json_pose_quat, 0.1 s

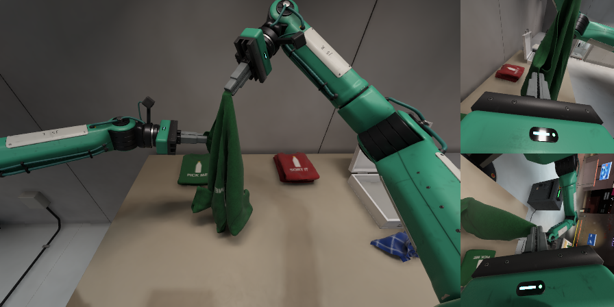R 567 -2 1357, -58 58 -57, -41 40 82, 2. L 586 82 1205, 17 -97 -18, -99 -17 0, 2. Base. Head 0 38. Camera 143 2 1497, 79 0 -62, 0 -100 0
{"right": {"position": [0.567, -0.002, 1.357], "rotation": [0.177, 0.342, -0.817, -0.429], "gripper": 0.002}, "left": {"position": [0.586, 0.082, 1.205], "rotation": [0.413, 0.585, -0.496, 0.491], "gripper": 0.002}, "base": [0.000, 0.000, 0.000], "head": [-0.001, 0.662]}

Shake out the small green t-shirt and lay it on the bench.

{"right": {"position": [0.567, -0.003, 1.358], "rotation": [0.153, 0.290, -0.834, -0.444], "gripper": 0.003}, "left": {"position": [0.582, 0.104, 1.230], "rotation": [0.393, 0.604, -0.520, 0.458], "gripper": 0.003}, "head": [0.000, 0.663]}
